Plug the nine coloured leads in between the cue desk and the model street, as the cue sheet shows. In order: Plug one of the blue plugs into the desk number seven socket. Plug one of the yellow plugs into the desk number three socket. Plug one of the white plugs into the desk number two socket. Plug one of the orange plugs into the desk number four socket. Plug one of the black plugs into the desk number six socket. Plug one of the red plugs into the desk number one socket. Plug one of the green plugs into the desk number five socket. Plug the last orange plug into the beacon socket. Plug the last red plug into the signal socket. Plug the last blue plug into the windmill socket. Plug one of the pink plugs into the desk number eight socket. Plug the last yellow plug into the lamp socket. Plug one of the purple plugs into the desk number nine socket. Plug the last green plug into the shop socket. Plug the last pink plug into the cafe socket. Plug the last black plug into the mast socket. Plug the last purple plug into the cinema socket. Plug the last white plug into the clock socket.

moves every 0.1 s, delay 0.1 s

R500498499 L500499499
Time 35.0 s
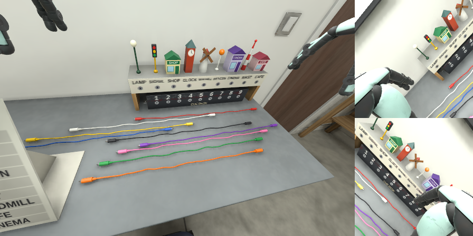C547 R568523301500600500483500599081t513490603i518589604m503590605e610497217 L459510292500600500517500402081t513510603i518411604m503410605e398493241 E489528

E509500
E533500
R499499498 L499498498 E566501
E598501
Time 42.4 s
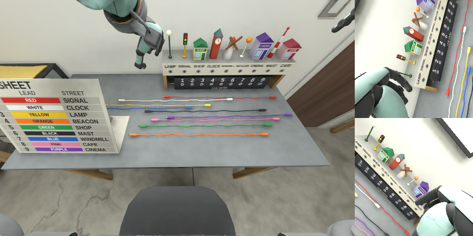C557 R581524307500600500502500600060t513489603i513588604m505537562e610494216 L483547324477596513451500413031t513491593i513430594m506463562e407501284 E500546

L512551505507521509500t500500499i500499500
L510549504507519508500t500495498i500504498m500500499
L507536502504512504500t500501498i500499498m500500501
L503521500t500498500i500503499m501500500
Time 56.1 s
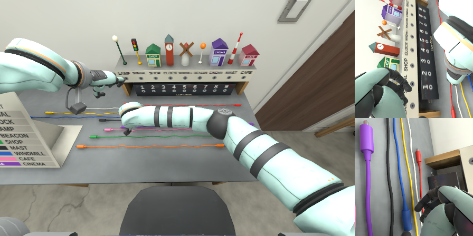C557 R464623335537591521451500587024t514514590i514564592m505537563e533576292 L442574327471591531428501430030t513490591i513432591m505463562e375524261 E500546

Rt500504500i501495500
Rt501509500i501491500
Rt500506500i500498499
Rt500505499i500495498m500500498
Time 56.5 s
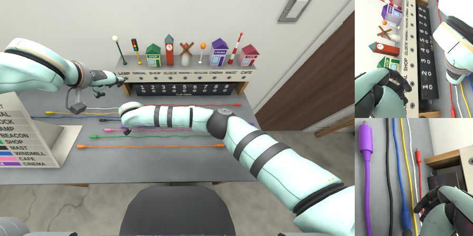C557 R464623335537591521451500587016t514519590i514558592m505537563e533576292 L442574327471591531428501430030t513490591i513432591m505463562e375524261 E500546

R501498499t500499500i501496500m500500499
Rt500501500i500496501
Rt500501501i500497501m500500501
Rt501503500i500499500
Rt500503500
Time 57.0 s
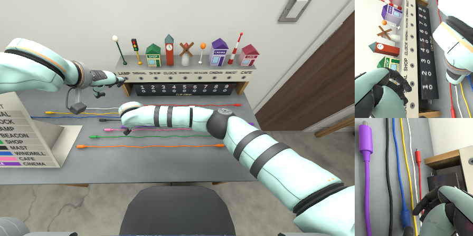C557 R464623335537591521451500587013t514521590i515555592m505537562e533576292 L442574327471591531428501430030t513490591i513432591m505463562e375524261 E500546

Rt500505498i501494497m500500499
Rt500501500i500499500m500500501
Rt500502499i500498499m499500500
Rt500500501i499503502m500500501
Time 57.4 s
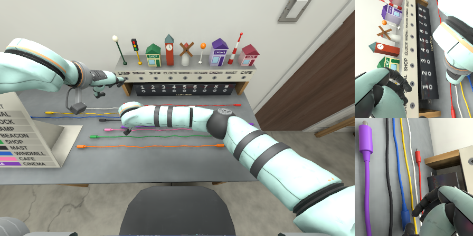C557 R464623335537591521451500587007t514525590i515552591m505537562e533576292 L442574327471591531428501430030t513490591i513432591m505463562e375524261 E500546

hold
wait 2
R501501499
R501506499
R501507498
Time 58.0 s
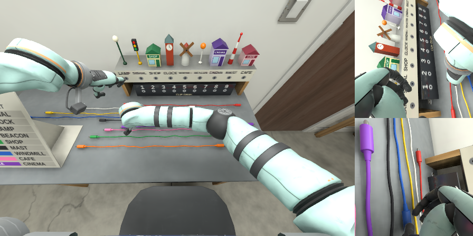C557 R464624335537591521451500587007t514525591i515554592m505537563e533576292 L442574327471591531428501430030t513490591i513432591m505463562e375524261 E500546

R501505498
R501503499
hold
hold
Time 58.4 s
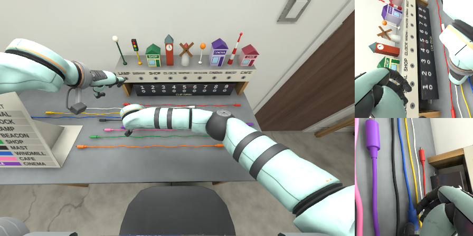C557 R464625336537591521451499587007t514525590i515554591m505537563e533577292 L442574328471591531428501430030t513490591i513432591m505463562e375524261 E500546

Rt501499500
hold
Rt501505500i501495500
Rt500505501
hold
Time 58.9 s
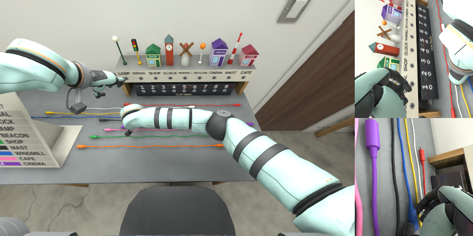C557 R464625336537591521451499587007t514525590i515554591m505537563e533577292 L442574328471591531428501430030t513490591i513432591m505463562e375524261 E500546

Rt501500500i500499500
Rt502506497i501494497m500500498
Rt502511493i502489493m500500497
Rt503513492i503487493
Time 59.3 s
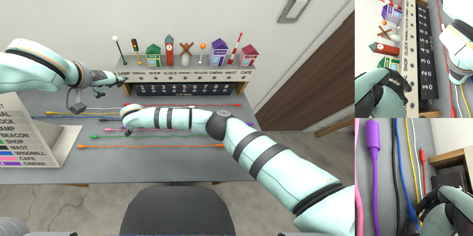C557 R464626335537591521451500587003t514528590i515551590m505537562e533577292 L442574328471591531428501430030t513490591i513432591m505463562e375524261 E500546

Rt503513493m500500497
Ri502488495m500500497
hold
Rm500500497
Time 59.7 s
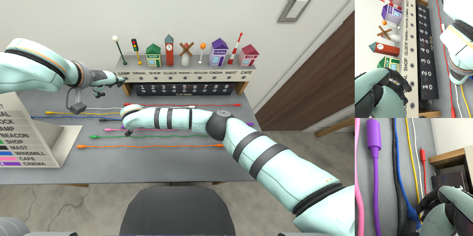C557 R464626335537591521451500587001t515530589i516550589m505537558e533577292 L442574328471591531428501430030t513490591i513432591m505463562e375524261 E500546

hold
hold
Rm500500498
R501497498
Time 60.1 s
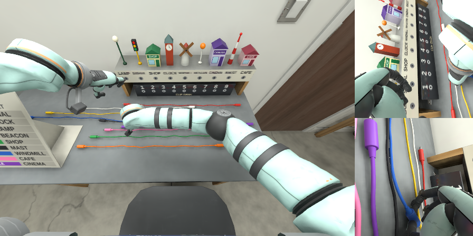C557 R464625336536591521451499587000t513530589i520548589m505537556e533577292 L442574328471591531428501430030t513490591i513432591m505463562e375524261 E500546

R502487498
R505472500500497500500t504511495m500501498
R513455502500491500500t504507497i496493496e522481515
R524448505499485501500e537477519
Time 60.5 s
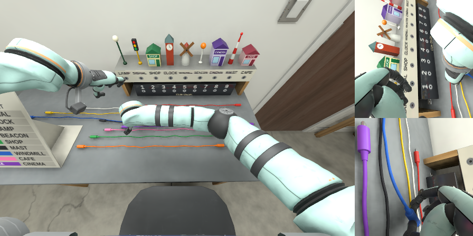C557 R465619335536591522449500586000t513531589i521549590m505537554e535575293 L442574327471591531428501430030t513490591i513432591m505463562e375524261 E500546

R536451508499481501500t504509495i497491495e551479518
R546461511499479501500t504511494i501490495
R554472513498479501500t502513493
R559483513498480500500t502514492i502489494
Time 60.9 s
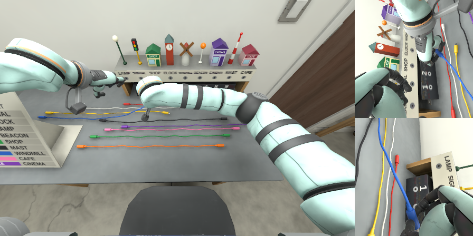C557 R479599339527591530428499569002t516529589i515549590m505538553e557567300 L442574327471591531428501430030t513490591i513432591m505463562e375524261 E500546

R561491513499480500500t501515492i502487493
R562498514498480501500
R562504515498481500500
R561511516499480500500
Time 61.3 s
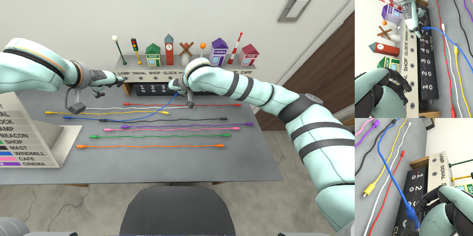C557 R505595345516592535410500544001t516530589i516549590m505538553e587565295 L442574327471591531428501430030t513490591i513432591m505463562e374524261 E500546

R558519518498479501500
R552527520498480501500
R544535522499481500500
R531536521500485499500
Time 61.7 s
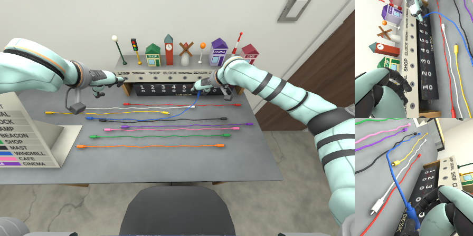C557 R529604353504593536401499514001t516530589i515549590m505538553e602567285 L442574327471591531428501430030t513490591i513432591m505463562e374524261 E500546

R516528516500493499500
R506517511
R501507507
R500501504501500500500t501513493i502488494
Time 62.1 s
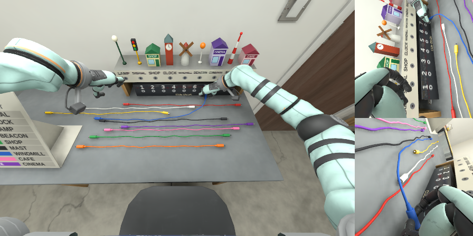C557 R538617360500594535400500501001t516530589i515549590m505538553e599573284 L442574327471591531428501430030t513490591i513432591m505463562e374523260 E500546

R500499502t501509496i502492497
R500498501t501506498i500494498
hold
hold
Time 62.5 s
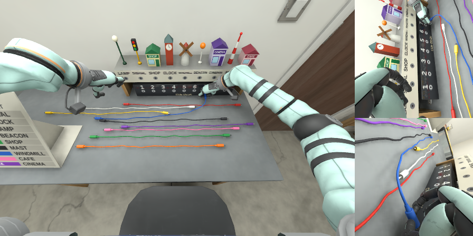C557 R538618362500593536400499501001t516530590i517550592m505538553e597574285 L442574327471591531428501430030t513490591i513432591m505463562e374524261 E500546

R500499499
hold
R500498500500496500500
R499497503501488500500t500508496i501493496
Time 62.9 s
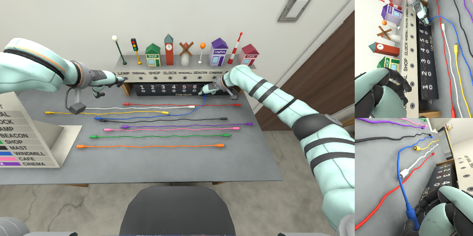C557 R538618362500593536400500501002t516529590i515550591m505538553e597574285 L442574327471591531428501430030t513490591i513432591m505463562e374524261 E500546

R498496505501486499500
R498497504500492499500i501492496
R500498504i501493497
R500498504
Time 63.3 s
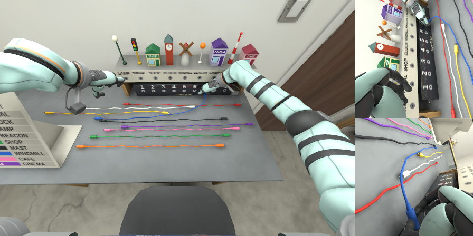C557 R537617364495593536401500485002t516529590i515550591m505538553e593573288 L442574327471591531428501430030t513490591i513432591m505463562e374524261 E500546

R501498503
R501498502
R501499502t500509495i502491495
R501499502t500511494i502489494
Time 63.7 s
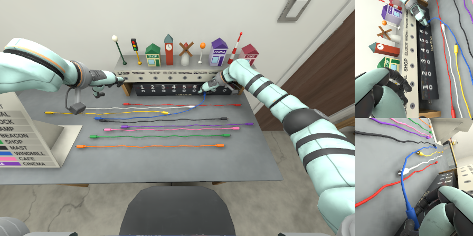C557 R538617366495593536401500485002t517529590i515550591m505538553e591573290 L442574327471591531428501430030t513490591i513432591m505463562e374524261 E500546

R501499502t500512494i502488493
R501499502t500514493i503486492
R501499503t500515492i502485491
R500499503t500516491i499484490
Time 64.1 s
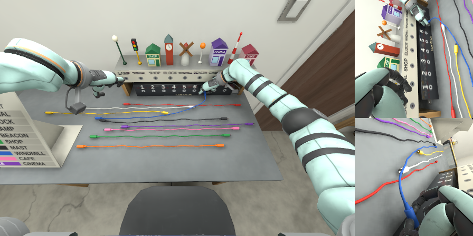C557 R538617367495593536401501485001t517530590i520549591m505538553e590573290 L442574327471591531428501430030t513490591i513432591m505463562e374524261 E500546

R501498504i502484490
R501498505
R501498506
R501498508
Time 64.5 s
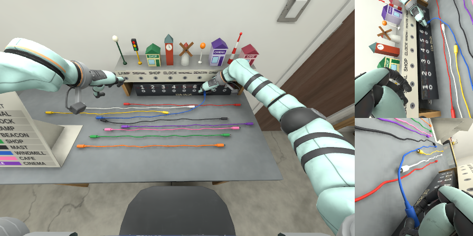C557 R538618368495593537401500485000t518531589i515549591m505538553e589573291 L442574328471591531428501430030t513490591i513432591m505463562e375524262 E500546

R501498508499500500500
hold
hold
hold
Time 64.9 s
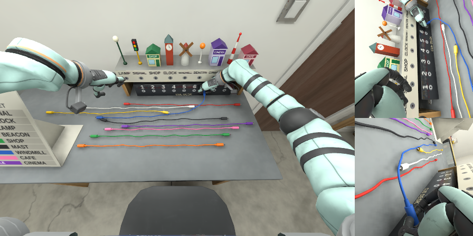C557 R538618370495592539401501486000t520531589i515549591m505538553e589574292 L442574328471591531428501430030t513490591i513432591m505463562e375524263 E500546

hold
R502498504
R502498503
hold
R503497503
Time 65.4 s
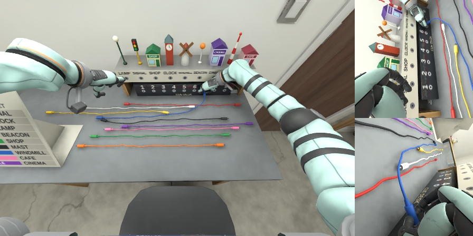C557 R538617369495592539401501486000t520531589i515549591m505538553e590574291 L442574328471591531428501430030t513490591i513432591m505463562e375524262 E500546

hold
R503497504
R503497505
R503497506
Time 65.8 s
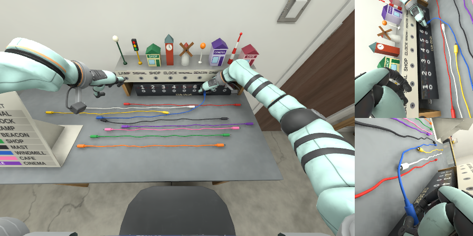C557 R538617369495592539401501486000t520531589i515550591m505538553e590574291 L442574328471591531428501430030t513490591i513432591m505463562e375524262 E500546

hold
R503497506
hold
hold
R502498504498499500500t498507497i502491496
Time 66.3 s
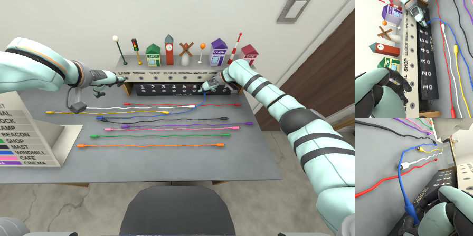C557 R538617370495592540401501486000t520532589i515550591m505538553e589574292 L442574328471591531428501430030t513490591i513432591m505463562e375524262 E500546

R500499502499499500500t499500500i500499500
R500499500499500500500t500499500i500501500
Rt499498500i499501500
R500499498i500501500
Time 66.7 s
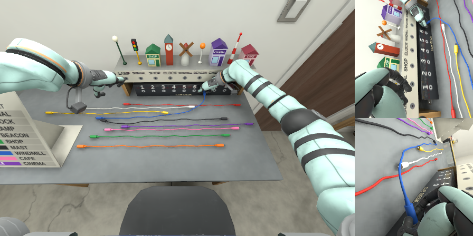C557 R538617369495591541401501486002t521530589i515551592m505538553e590574290 L442574328471591531428501430030t513490591i513432591m505463562e374524262 E500546

R500499496
R500499493497503500500
R500499490497507500500i500500499
R500498489498509500500
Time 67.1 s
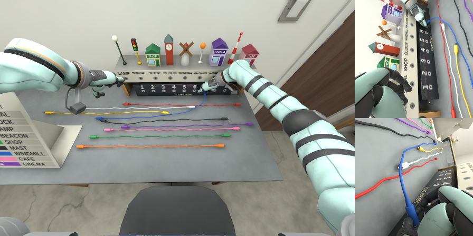C557 R538617367496592539401501489004t520529589i515552592m505538553e592574289 L442574327471591531428501430030t513490591i513432591m505463562e374524261 E500546

R500498490499508501500
R500499494499505501500
R500499497
hold
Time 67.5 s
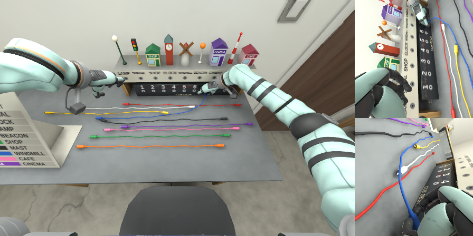C557 R538618364500593538400500500004t520528589i515552591m505538553e596574286 L442574327471591531428501430030t513490591i513432591m505463562e374524261 E500546

hold
Rt501501499
hold
R500498499
Ri500499501
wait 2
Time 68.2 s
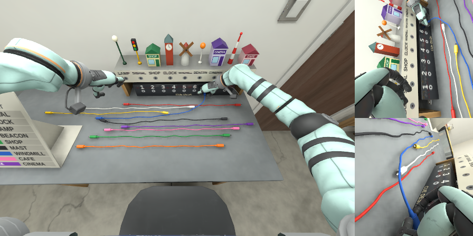C557 R538618364500593537400500500003t521529588i515552592m505538553e596574286 L442574327471591531428501430030t513490591i513432591m505463562e374524261 E500546

hold
R500498498502501500500t494500501i500498499m500499510
R500497498503502500500t495504500i501494497m500499508
R500497498502502500500t496505499i502493496m500500503
R500498499t499506498i501494497m500500497
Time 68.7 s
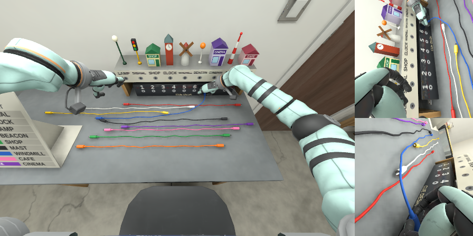C557 R538617364501592540400500502002t517529589i515550591m505536560e597574285 L442574327471591531428501430030t513490591i513432591m505463562e374524261 E500546

Rt500506498i501494498m500500497
Rm500500497
hold
Rt501506497m500500498
Rm500500498
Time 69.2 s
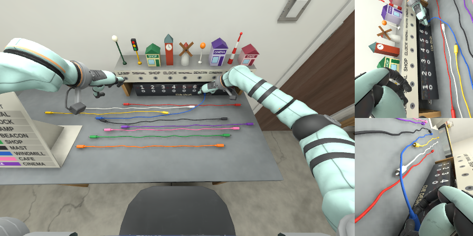C557 R538617364501592540400500502001t517530589i515550592m506537555e597574285 L442574327471591531428501430030t513490591i513432591m505463562e374524261 E500546

R500499500
hold
Rm500501499
R501498499499498500500t500508496i501492496
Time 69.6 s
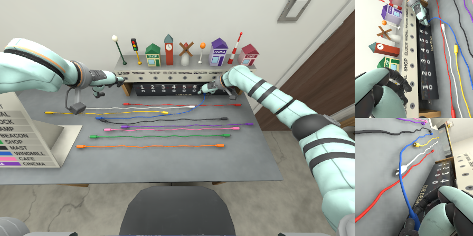C557 R538617364501592540400500502001t517530589i515550592m506537554e597574286 L442574327471591531428501430030t513490591i513432591m505463562e374524261 E500546

R501499500496491499500t501508496
R501499501493484499500t501507497i501494497
R500498501495488500500t501508497i502492496
Rt500509496i502490495
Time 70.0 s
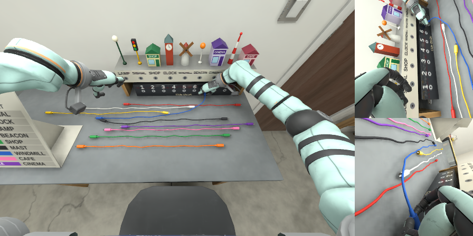C557 R538617364496594534401500487001t519531589i515550592m506538553e593573289 L442574327471591531428501430030t513490591i513432591m505463562e374524261 E500546

R502499501t500511495i502489494
Rt500512494i502487493
R501498502t500513493i503485492
R501499504i503485491
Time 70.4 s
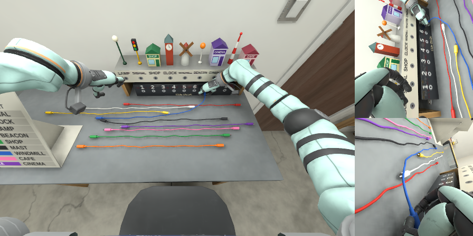C557 R538617365495594533401500485000t520532588i515550592m506538553e591573290 L442574327471591531428501430030t513490591i513432591m505463562e374524261 E500546

R502499505
R502498505
R500498505t497509496i502489493
R501497504t497510495i502488494
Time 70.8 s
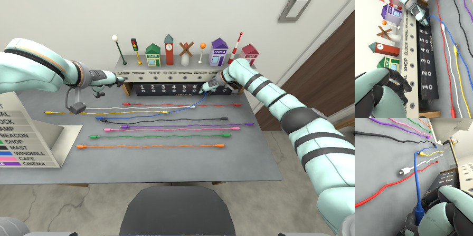C557 R538618366496594533401500485000t520536587i517544589m506538553e590573290 L442574327471591531428501430030t513490591i513432591m505463562e375524261 E500546

R501496502t497511494i502488493
Rt498512492i503487491
Rt498513491i503486490
hold
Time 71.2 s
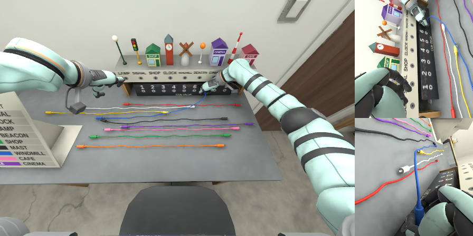C557 R538618367496594535401501486000t520537588i516543590m506538553e589573291 L442574328471591531428501430030t513490591i513432591m505463562e374524261 E500546

Rt499513492i503486491
R500497500499499500500t498508495i502491494m500500502
R500498500500500500500t496497500i500502499m500500504
Rt495489502i499509501m500498507
R500497498t495489502i498510501m500499508
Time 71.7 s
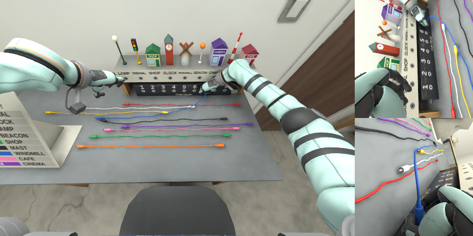C557 R538618367496593535401501486000t519536589i516545591m506538555e590573290 L442574327471591531428501430030t513490591i513432591m505463562e374524261 E500546

Rt497490502i499508501m500500507
Rt499496500i499505500m499501506
Ri500501500m500500502
hold
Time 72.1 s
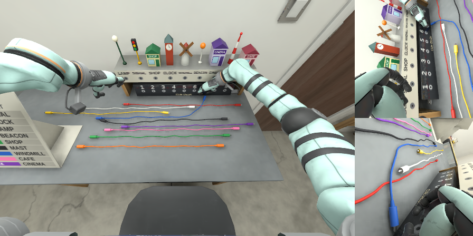C557 R538618367496594535401501486008t515525591i515554592m505537563e590573290 L442574327471591531428501430030t513490591i513432591m505463562e374524261 E500546

R500498498m500500499
R500497498500501500500i500499500
R500497499501503500500
R499496498501504500500
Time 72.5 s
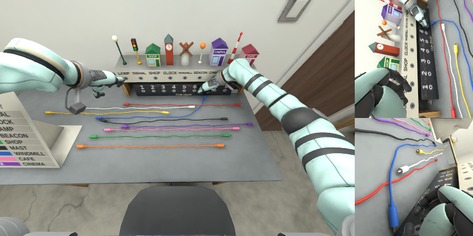C557 R538617367496594535401501487007t515525590i515554592m505537563e590573290 L442574327471591531428501430030t513490591i513432591m505463562e374524261 E500546

R500497496501505501500
R501498494501507501500
R501498494501507500500
R500498494501505500500
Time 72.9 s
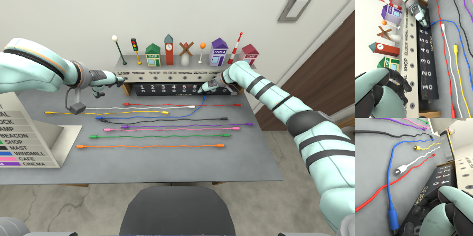C557 R538617365499593537400501496007t515525590i515554592m505537563e593573288 L442574327471591531428501430030t513490591i513432591m505463562e374524261 E500546

hold
R500499498
hold
hold
R500501497502510500500t500497500i500503500
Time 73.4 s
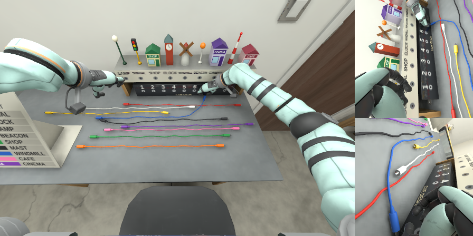C557 R538617364500593537400501500007t515525590i515554592m505537563e595574287 L442574327471591531428501430030t513490591i513432591m505463562e374524261 E500546

R500503496503518500500t500496500
R501503496503519501500
R500505496503518501500
R500507496503516500500
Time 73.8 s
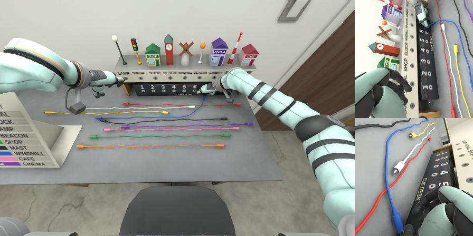C557 R538619364508592539402500521012t514522590i515556592m505537563e599574284 L442574327471591531428501430030t513490591i513432591m505463562e374524261 E500546

R500508497502513500500
R500510498501507500500
R500511499
R500509499
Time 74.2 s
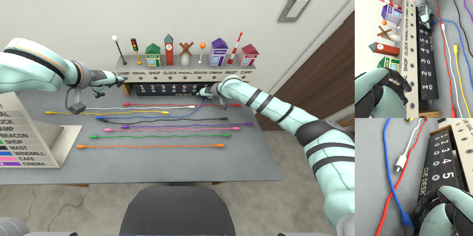C557 R538623363516591539408499539013t515522590i515557592m505537563e600577282 L442574327471591531428501430030t513490591i513432591m505463562e374524261 E500546

R500505498
Ri500501500
hold
R501502499i499501501
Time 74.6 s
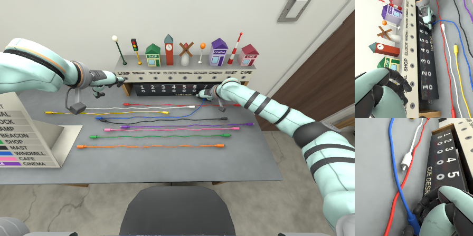C557 R538625363516590540408499539012t514522590i515557591m505537563e599578282 L442574328471591531428501430030t513490591i513432591m505463562e374524261 E500546

hold
Rt501502501i500499501
Rt501504501i500496501
hold
Rt501504500i501495500
Ri501495500
